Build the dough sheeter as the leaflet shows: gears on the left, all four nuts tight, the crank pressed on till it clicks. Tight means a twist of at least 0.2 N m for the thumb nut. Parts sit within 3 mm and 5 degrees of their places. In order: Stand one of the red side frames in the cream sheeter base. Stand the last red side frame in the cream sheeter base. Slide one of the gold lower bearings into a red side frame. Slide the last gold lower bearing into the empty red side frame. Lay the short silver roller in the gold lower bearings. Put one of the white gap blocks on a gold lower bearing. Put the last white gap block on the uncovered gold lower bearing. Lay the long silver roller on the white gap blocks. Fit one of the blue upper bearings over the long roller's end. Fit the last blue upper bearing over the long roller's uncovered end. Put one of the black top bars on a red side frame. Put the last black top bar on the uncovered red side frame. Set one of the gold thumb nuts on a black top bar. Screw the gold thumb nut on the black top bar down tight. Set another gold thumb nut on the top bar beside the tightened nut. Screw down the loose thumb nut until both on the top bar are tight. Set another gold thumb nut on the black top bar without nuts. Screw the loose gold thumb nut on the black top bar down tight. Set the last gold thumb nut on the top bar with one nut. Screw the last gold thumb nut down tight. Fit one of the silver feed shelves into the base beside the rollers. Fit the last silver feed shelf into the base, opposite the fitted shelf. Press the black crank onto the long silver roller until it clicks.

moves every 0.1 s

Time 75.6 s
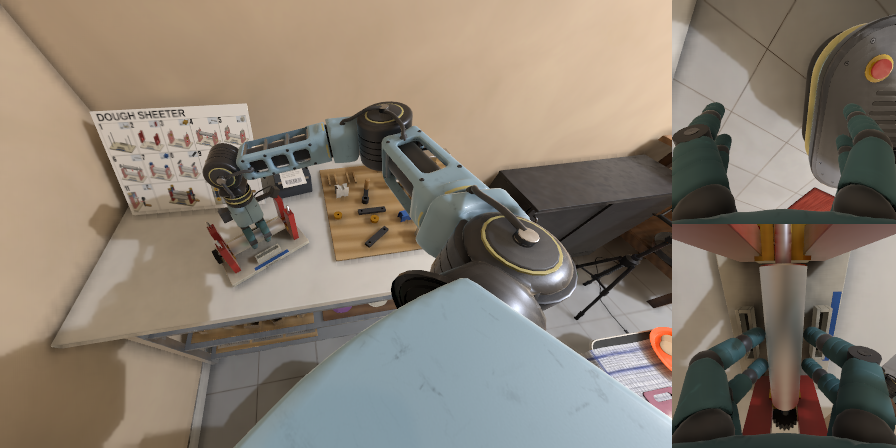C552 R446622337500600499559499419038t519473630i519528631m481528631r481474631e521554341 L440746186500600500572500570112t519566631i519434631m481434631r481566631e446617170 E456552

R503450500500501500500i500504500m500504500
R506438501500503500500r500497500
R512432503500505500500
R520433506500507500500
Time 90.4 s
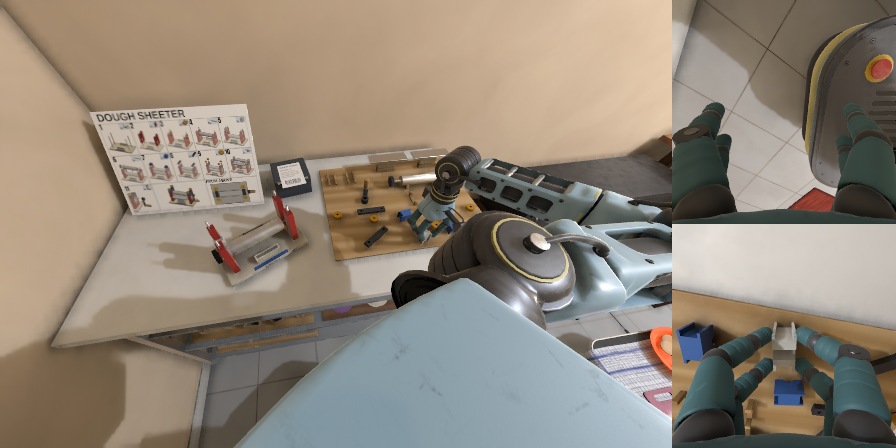C552 R562628344500600500406500466019t519482631i519518631m481518631r481482631e606559283 L440746187500600500572500570112t519566631i519434631m481434631r481566631e445617170 E456552

Rt500503499i500493498m500493498r500506498
R500500499t500507497i500488495m500488495r500511496
Rt500508497i500486495m500486495r500513495
R498498499t500508497i500487495m500487495
R489489500500499500500m500488495
R476479501500498500500
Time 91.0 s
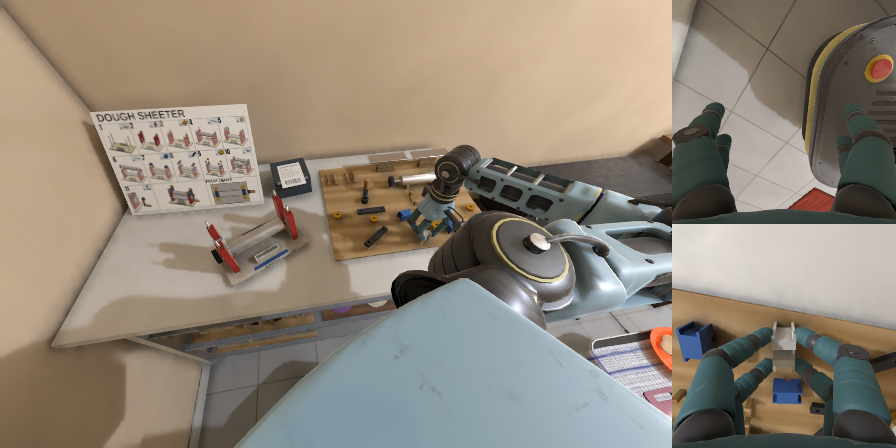C552 R561627344500600500406500465018t519483631i519517631m481517631r481482631e605559283 L440746187500600500572500570112t519566631i519434631m481434631r481566631e445617170 E456552

R459472503500497500500e495501528
R444470504500496500500e490500543
R435470504500495500500e485499553
R431470504500494500500e479495560
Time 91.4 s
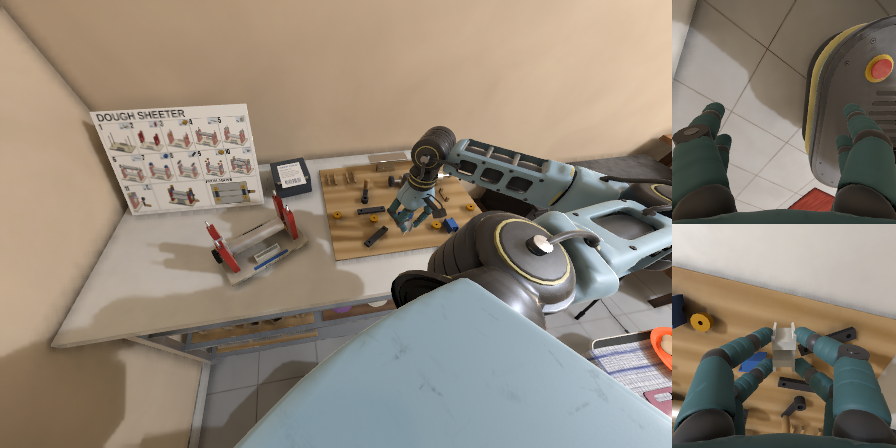C552 R544617345501600500408500461018t519483631i519517631m481517631r481483631e603559294 L440746187500600500572500570112t519566631i519434631m481434631r481566631e445617170 E456552

R429470504500494500500e473493563
R429470504500494501500
R429470504500494501500
R429469504500494501500
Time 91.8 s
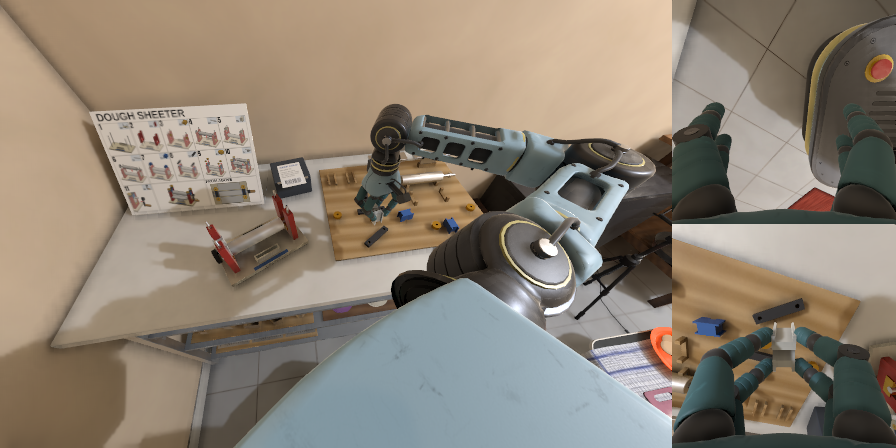C552 R523608347501600500411501455018t519483631i519517631m481517631r481483631e594556314 L440746187500600500572500570112t519566631i519434631m481434631r481566631e445616170 E456552

R429470504500494501500
R428469503500494501500
R428470503500494501500
R428469503500494501500e438475537
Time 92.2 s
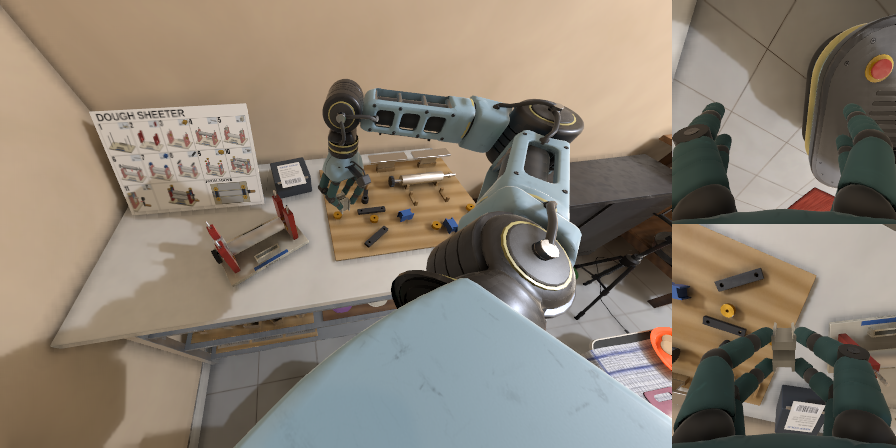C552 R501599348501600500414501449018t519483631i519517631m481517631r481483631e577550331 L440746186500600500572500570112t519566631i519434631m481434631r481566631e445616170 E456552

R428470503500494501500
R429470504500494501500
R429475504500494501500
R431482504501495501500
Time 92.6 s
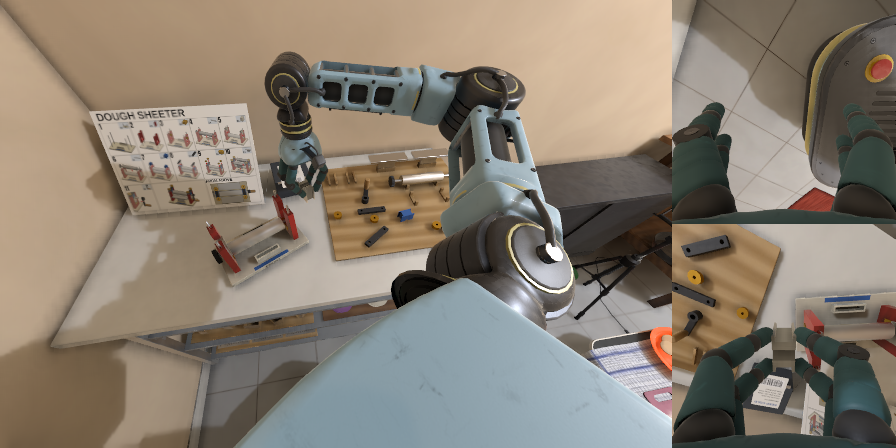C552 R479590350501600499417501444018t519483631i519517631m481517631r481483631e556542340 L440746186500600500572500570112t519566631i519434631m481434631r481566631e445616170 E456552

R442500503501496501500
R456517502501497501500
R474527501
R487528501
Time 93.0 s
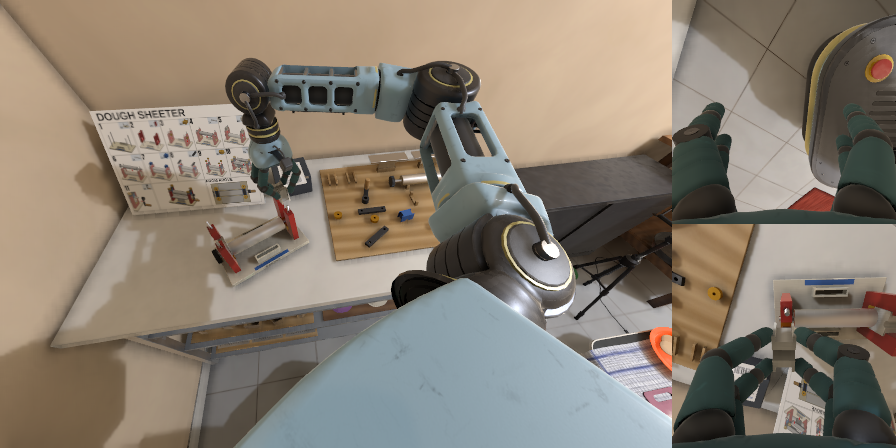C552 R465594351502600500419501441018t519483631i519517631m481517631r481483631e541541342 L440746186500600500572500570112t519566631i519434631m481434631r481566631e446616169 E456552

R495520501
R499511500
hold
R501501499500499501500
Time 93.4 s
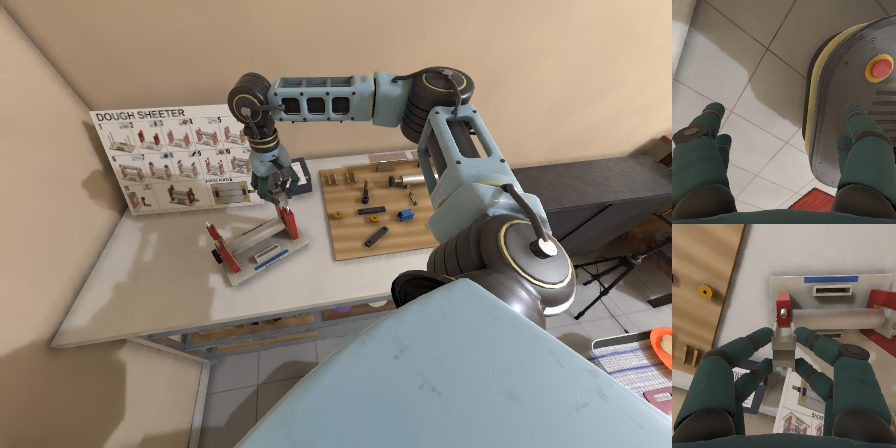C552 R464598351501600500419501441018t519483631i519517631m481517631r481483631e540543342 L440746186500600500572500570112t519566631i519434631m481434631r481566631e446616169 E456552

hold
hold
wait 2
R500500499
R500501499500499500500
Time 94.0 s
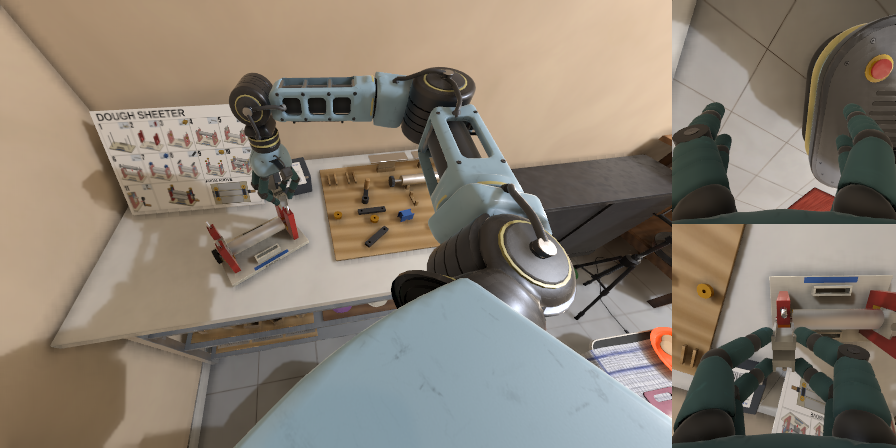C552 R464598351500600500420500440018t519483631i519517631m481517631r481483631e540543342 L440746186500600500572500570112t519566631i519434631m481434631r481566631e446616169 E456552

R500503499
R501504499
R501504499
R501504499
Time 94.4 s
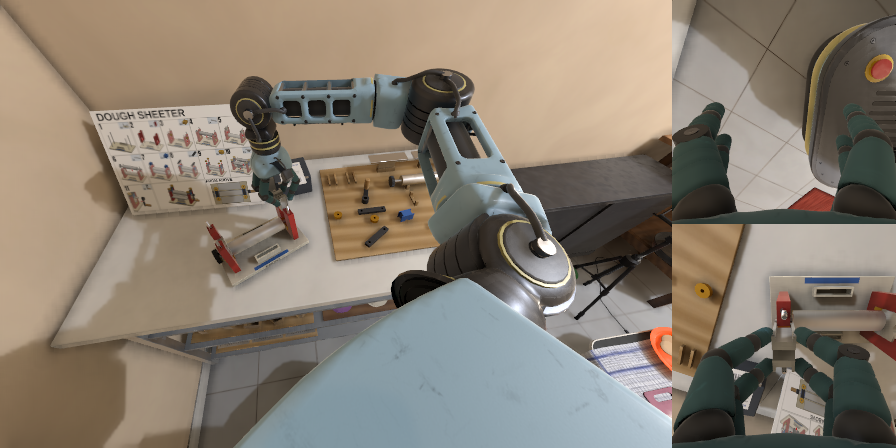C552 R464600351500600500420500440018t519483631i519517631m481517631r481483631e540543342 L440746186500600500572500570112t519566631i519434631m481434631r481566631e446616169 E456552

hold
hold
hold
hold
R500513499
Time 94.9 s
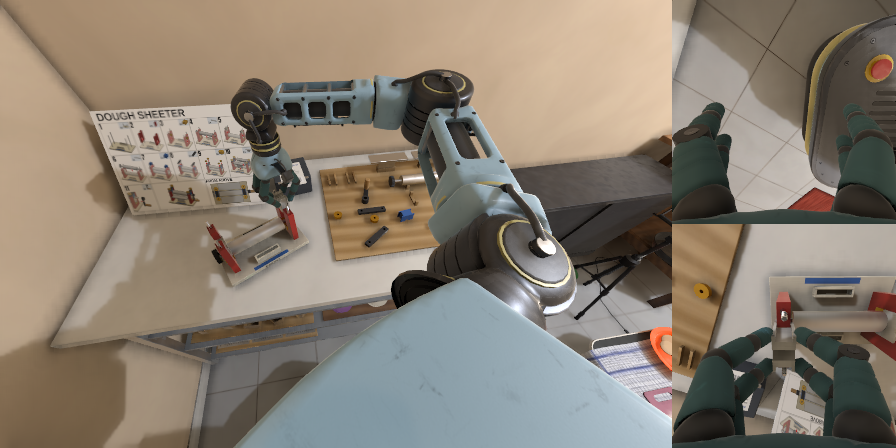C552 R464601351500600500420500440018t519483631i519517631m481517631r481483631e540543342 L440746186500600500572500570112t519566631i519434631m481434631r481566631e446616170 E456552

R500526500
R500536500
R501536500
R501530499
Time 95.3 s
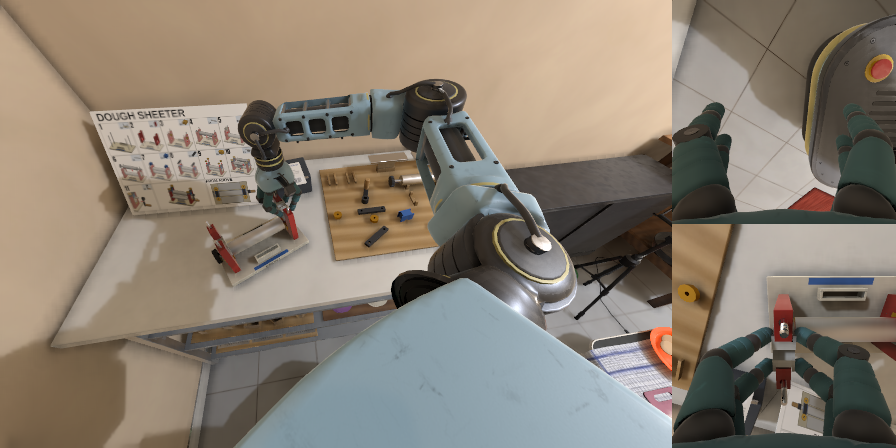C552 R464611351500600500420500440018t519483631i519517631m481517631r481483631e539547343 L440746187500600500572500570112t519566631i519434631m481434631r481566631e445616170 E456552

R501523500
R500514499
hold
hold
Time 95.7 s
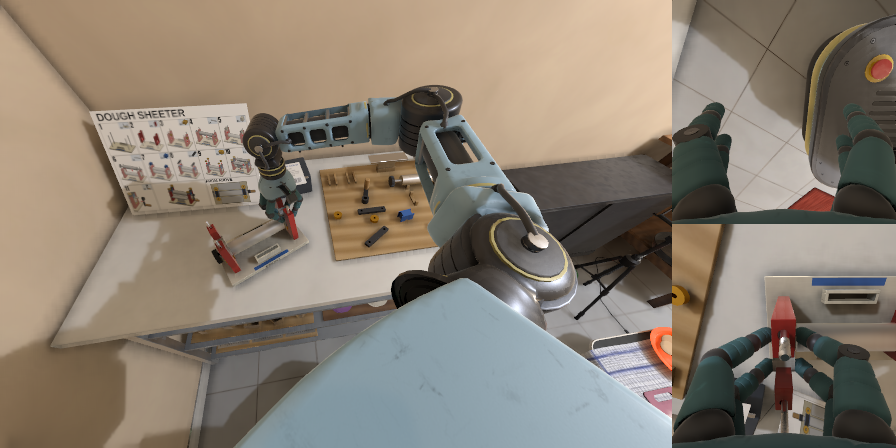C552 R464615351500600500420500440018t519483631i519517631m481517631r481483631e539549343 L440746186500600500572500570112t519566631i519434631m481434631r481566631e446616170 E456552

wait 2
Rt500504499i500494498m500494498r500506498
Rt500500501i500499500m500501500r500501500
Rt500498500i500502500m500502500r500498500
R500497500t500496500i500504500m500504500r500496500
R500485500t500495499i500506500m500505500r500494500e499492500
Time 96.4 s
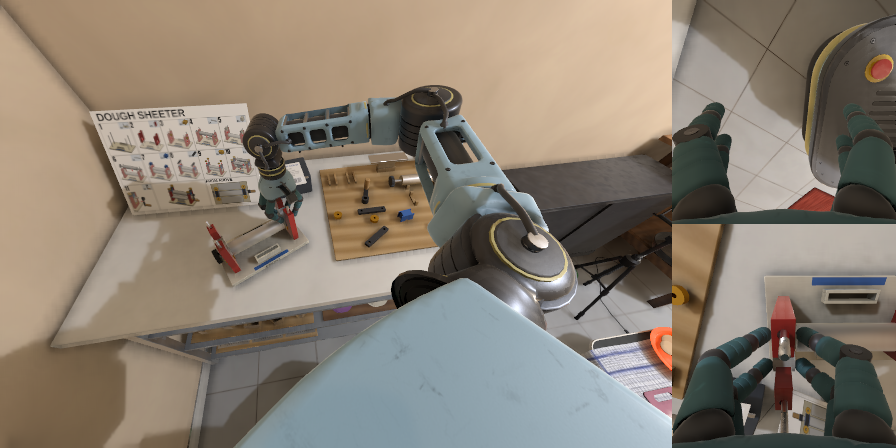C552 R464615351500600500420500440024t519480631i519520631m481520631r481480631e539549343 L440746186500600500572500570112t519566631i519434631m481434631r481566631e446616170 E456552

R501468500t500495500e501486499 Le500500501
R502451499500499500500t500497500i500503500m500503500r500497500e504479498
R507442501500498499500r500499500e505481498
R522452509500495499500e520485497
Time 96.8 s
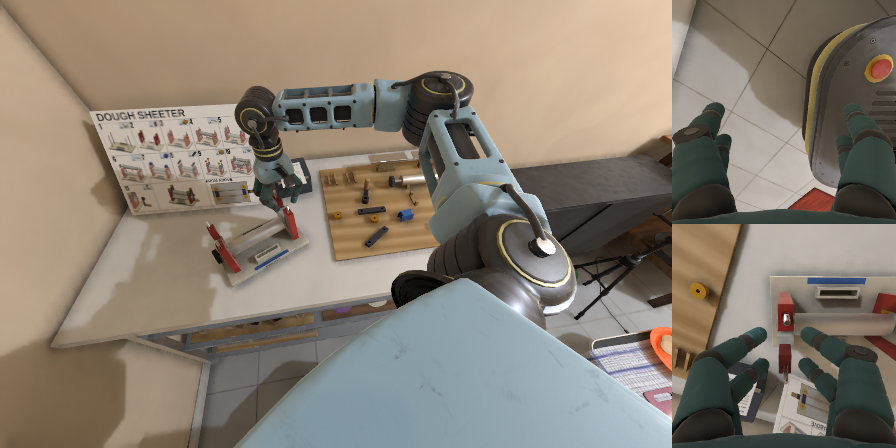C552 R465601351500600500421500439032t519476631i519524631m481524631r481476631e540544342 L440746186500600500572500570112t519566631i519434631m481434631r481566631e446617170 E456552

R540471518500491499500t500494500i500506500m500506500r500494500
R555491525500486500500t500490500i500510500m500510500r500490500
R562502529500483500500
R565508530500482500500
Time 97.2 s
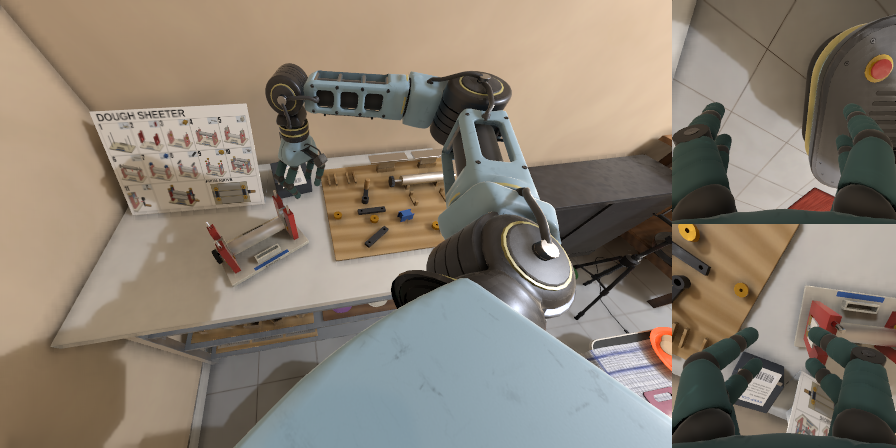C552 R481597359500600500430500428049t519467631i519532631m481532631r481468631e553544341 L440746186500600500572500570112t519566631i519434631m481434631r481566631e445616170 E456552

R566510530500481499500
R566511531501481499500
R566511531501481499500
R566511531501481499500
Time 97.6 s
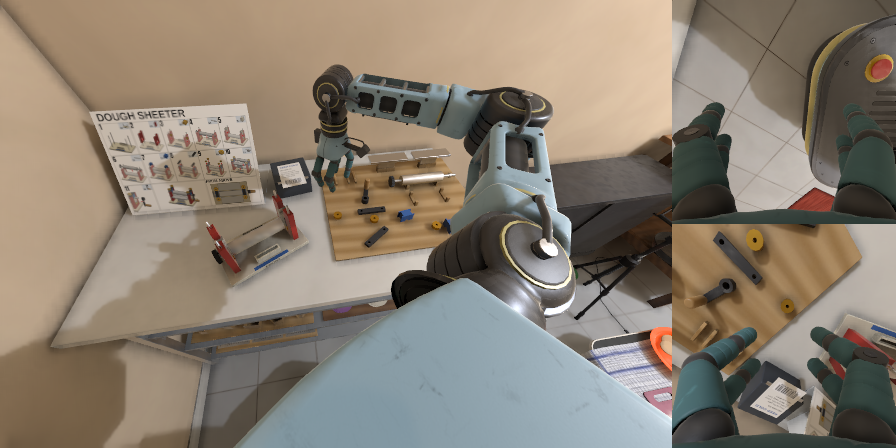C552 R501601369500600500446500416051t519466631i519534631m481533631r481466631e568548336 L440746186500600500572500570112t519566631i519434631m481434631r481566631e445616170 E456552

R566511530500481499500
R567511530500481499500
R567511530501481499500
R567511530501481499500
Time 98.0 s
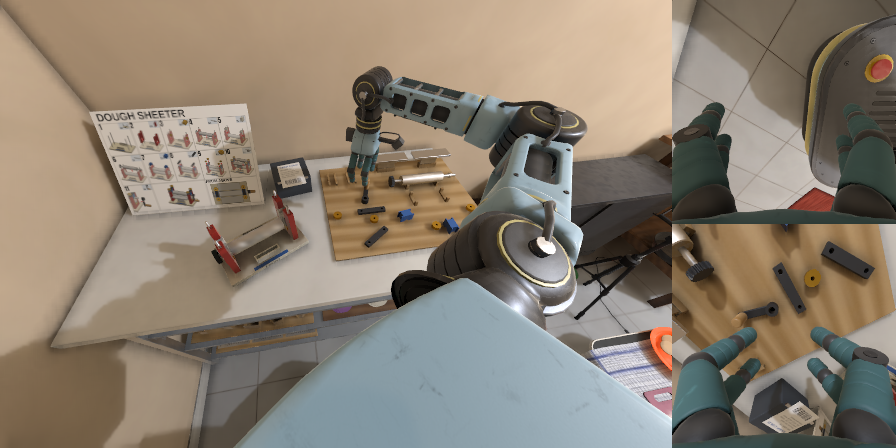C552 R519604377499600500462499407051t519466631i519534631m481533631r481466631e578551330 L440746186500600500572500570112t519566631i519434631m481434631r481566631e445617170 E456552

R567511530501481499500
R566511530501481499500
R566510531501481499500
R566510531501481499500
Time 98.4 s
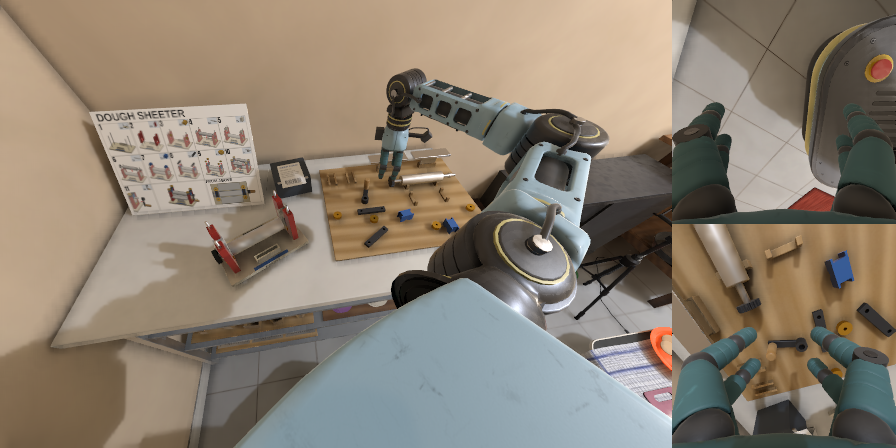C552 R541608388499600500485500401051t519466631i519534631m481533631r481466631e584552325 L440746186500600500572500570112t519566631i519434631m481434631r481566631e445617170 E456552

R566510531501481499500
R567511530501481499500
R566511530501481499500
R564510529501483499500
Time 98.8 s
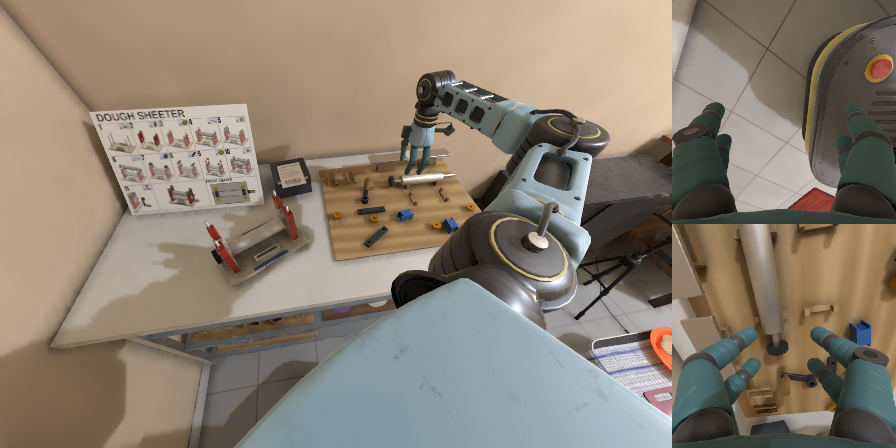C552 R559611397499600500503500400051t519466631i519534631m481533631r481466631e584552325 L440746186500600500572500570112t519566631i519434631m481434631r481566631e445617170 E456552

R558511526501486499500
R543518519501490499500
R526525511
R512522505
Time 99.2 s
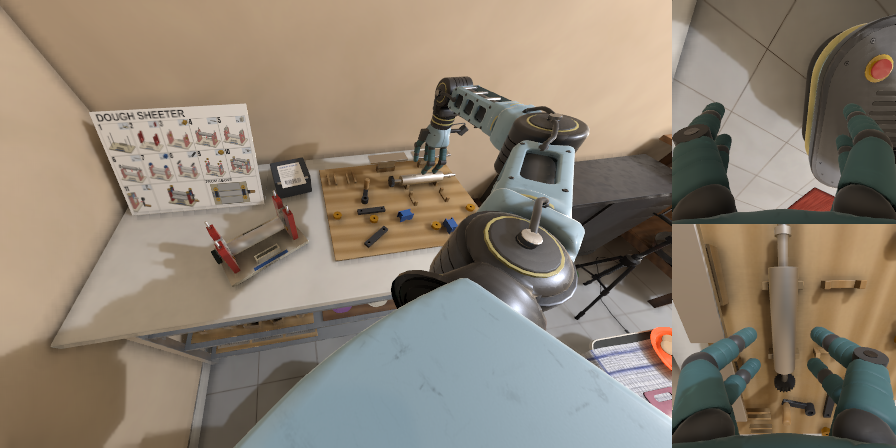C552 R575617404499600499516499401051t519466631i519534631m481533631r481466631e580553328 L440746186500600500572500570112t519566631i519434631m481434631r481566631e445616170 E456552

R505514501
hold
R501501499
hold
hold
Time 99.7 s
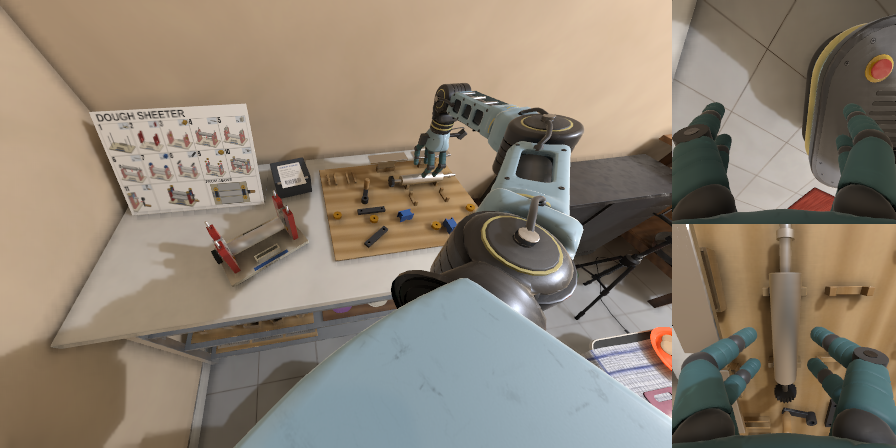C552 R576620404500600500516500401051t519466631i519534631m481533631r481466631e580553329 L440746186500600500572500570112t519566631i519434631m481434631r481566631e445617170 E456552

hold
hold
R499499499
R498499498
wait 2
